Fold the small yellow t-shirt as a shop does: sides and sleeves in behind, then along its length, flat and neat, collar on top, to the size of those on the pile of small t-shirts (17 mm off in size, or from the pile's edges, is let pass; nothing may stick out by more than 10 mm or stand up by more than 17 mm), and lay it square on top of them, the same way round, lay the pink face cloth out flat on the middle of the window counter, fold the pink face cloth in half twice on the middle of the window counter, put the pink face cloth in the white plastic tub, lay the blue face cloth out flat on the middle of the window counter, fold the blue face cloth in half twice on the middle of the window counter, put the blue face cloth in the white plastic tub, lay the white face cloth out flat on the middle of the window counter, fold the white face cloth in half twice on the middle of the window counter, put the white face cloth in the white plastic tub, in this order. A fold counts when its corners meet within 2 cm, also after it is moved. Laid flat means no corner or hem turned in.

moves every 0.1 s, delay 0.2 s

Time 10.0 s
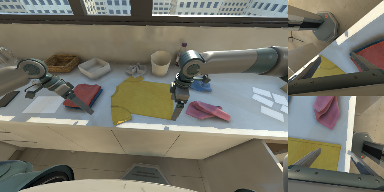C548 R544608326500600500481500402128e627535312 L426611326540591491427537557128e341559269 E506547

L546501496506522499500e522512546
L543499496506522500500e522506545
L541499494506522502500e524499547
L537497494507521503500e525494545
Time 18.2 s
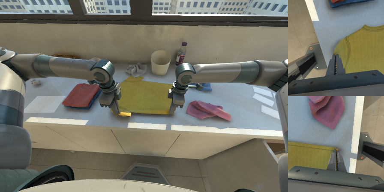C548 R544622329499600495482495402004e627545312 L464616326499600495518506598003e381544327 E506547

R502490509494500501500 L506472529494500501500
R502491511494500501500 L507475535494500501500e517487510
R502492512494500501500 L507479539494500501500
R503493513494500501500 L508484543494500501500
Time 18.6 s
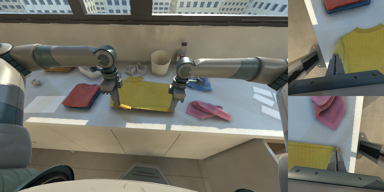C548 R545619331498599488482488402004e627544313 L466606334498599488518512598003e384539328 E506547

R503495514494500501500 L508489545494500502500
R503497515494500501500 L509495546494500502500
R503499515493500501500 L509500547494500501500
R503501514493500501500 L508506546495500501500
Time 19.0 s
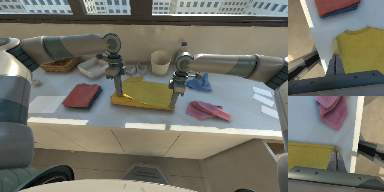C548 R546617336496598481482480404004e625544314 L469601348497598480518521596003e391537332 E506547

R503502513494500501500 L508512544495500501500e536508517
R502503512494500501500 L507517539495500502500
R502504511495500501500 L507521535495500502500
R502506510495500501500 L506524530496500501500
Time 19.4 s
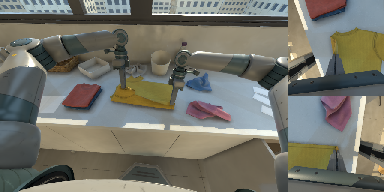C548 R547617341495596473482472406004e623546315 L472602364495596472518528594003e402539338 E506547

R502507508495500501500 L504526526496500501500
R501508506495500501500 L503527521496500501500
R501507504495500501500e491506506 L503526516496500501500
R501507503495500501500 L502525511496500501500
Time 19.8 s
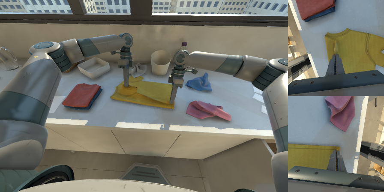C548 R548619345494594467483466408004e620548317 L474609375494594466517535592003e413543342 E506547

R501506502496500501500 L501524507496500501500
R500506501496500501500 L500522504497500501500
R500505500497500500500 L500519502497500501500
R500503499 L500512500
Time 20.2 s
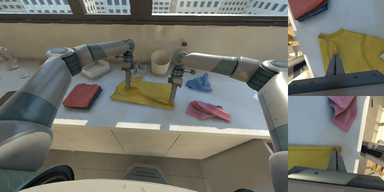C548 R548622346493592461483460410004e618550318 L475618380493592461517540590003e420549344 E506547

R500501499499500500500
hold
hold
hold
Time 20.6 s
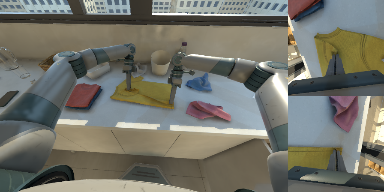C548 R548624347492591459483458411004e617552319 L475623381492591458517543589003e423553345 E506547

hold
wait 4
R499500498503500499500 L499501499503500500500
R499501498507500499500 L499502498507500499500e490496499
R499503498511500498500 L499503498511500498500
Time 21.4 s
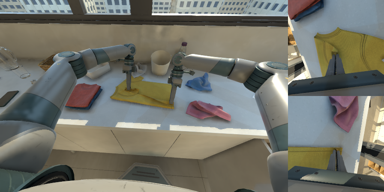C548 R548624347492591458483458411004e617552319 L475624381492591458517542589003e423553345 E506547

R500504498513500498500 L499503497513500497500
R500504498514500498500 L499503498514500497500
R500505498514500498500 L500503498514500497500
R500505498513500498500 L500504498513500497500
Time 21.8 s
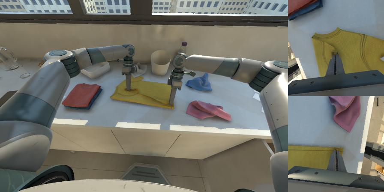C548 R548624347494595470482470406004e619550317 L474625380494595470518531594003e417551343 E506547

R500504498511500498500 L500503498511500498500
R500503496507500498500e503496498 L499503496507500498500
R500502494 L499503494
R499502492 L498502492501500500500
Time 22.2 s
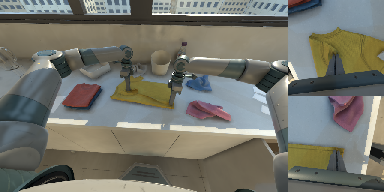C548 R548626347497599484482484403004e623549315 L475625380497599484518516597003e408550341 E506547

R499502489500500500500 L498502489
R498502487 L498502487
R498502487 L497502487
R498502488 L497502488
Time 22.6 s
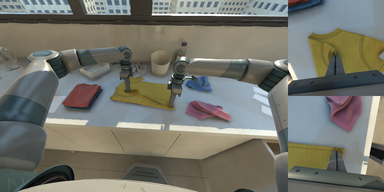C548 R547626344497599487482486403004e624548315 L474626378498599487518514597003e405550340 E506547

R499502490 L497502490
hold
hold
hold
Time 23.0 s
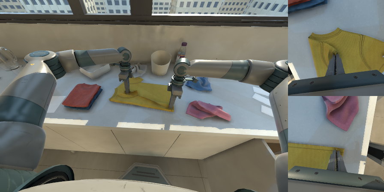C548 R547626341497599487482486403004e624548314 L474626375498599487518514597003e403550339 E506547

hold
R500502495 L499502495
R499502491 L498502491
R499502487 L497502487
R498502485 L497502485e494500498
R498502483 L497502483e493500497
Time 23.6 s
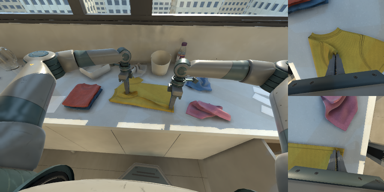C548 R546626340497599487482486403004e625548314 L473626374498599486518514597003e402550339 E506547

R497502482 L496502482e493500497
R497502480 L496502481e491502496
R497502480 L496502480e493500496
R497502480 L496502480
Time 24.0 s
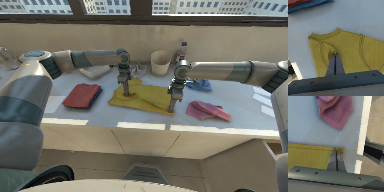C548 R546626335497599487482487403004e626548313 L472626369498599487518514597003e399549338 E506547

R497502480 L496502481
R497502481 L496502482
R497502482 L496502483
R498502485 L496502485
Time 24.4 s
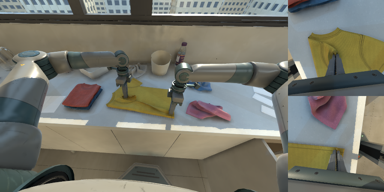C548 R544626329497599487482487403004e626548313 L471626363498599487518514597003e396549336 E506547

R498502487 L497502487
R499502491
L499502495
R500502497
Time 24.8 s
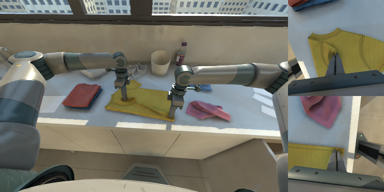C548 R544626325497599487482486403004e627548313 L470626358498599487518514597003e394549335 E506547

hold
hold
R500499498 L499499498
R500496499 L499496499
R500494499 L499494499
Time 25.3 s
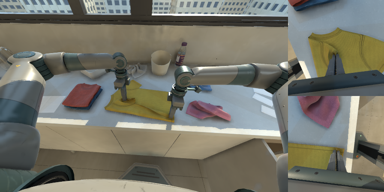C548 R543626323497599487482486403004e627548313 L470626357498599486518514597003e394549335 E506547

R501493500500500500510e499493500 L500493500501500500510
R501495501503500499506 L500494501503500500507
R501496502505500499508 L501496502505500499511
R500497503507500499500 L501497503507500499500
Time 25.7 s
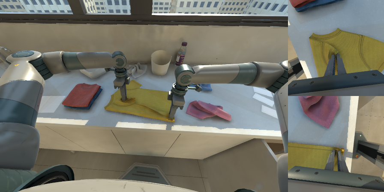C548 R543624323497599486482486403014e627547312 L470624357498599487518514597013e393548334 E506547

R501498504508500499510 L501498505508500498510
R501499506508500499500 L501498506508500498500
R502498507507500499500 L502499507507500499500
R502498508505500499500 L502499508505500499500
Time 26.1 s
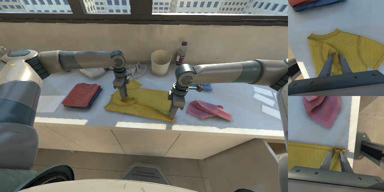C548 R544622325499600494482494402030e627544312 L470622359499600494518506598030e392547334 E506547

R502499509 L502499509e504496502
R502499510 L502499511e505496503
R502499512 L503498512e507499504
R503499513 L503499513e509501505
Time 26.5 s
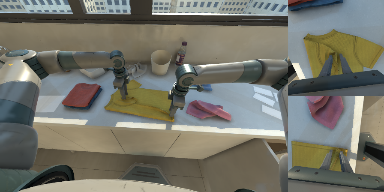C548 R544622328500600500482500402030e627543312 L471622362500600500518500598030e391546333 E506547

R503500514500500500503 L503499514500500500503
R503498516 L503498516
R503498517 L503498517
R504496519 L503497518
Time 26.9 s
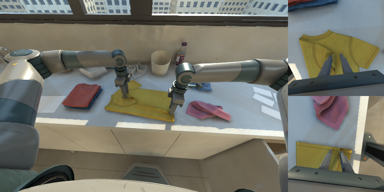C548 R545623333500600499482499402033e627544312 L472623367500600499518501598033e393547334 E506547

R504494522 L503495518
R505491525 L504490519
R505487529 L504487521
R506484532 L505483522
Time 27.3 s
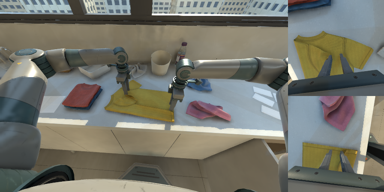C548 R547622340500600499481499402033e626544312 L473622373500600499518501598033e396547336 E506547

R506481535 L504481523
R507479538 L504479524
R507479538 L505479524
R505484527 L503484517
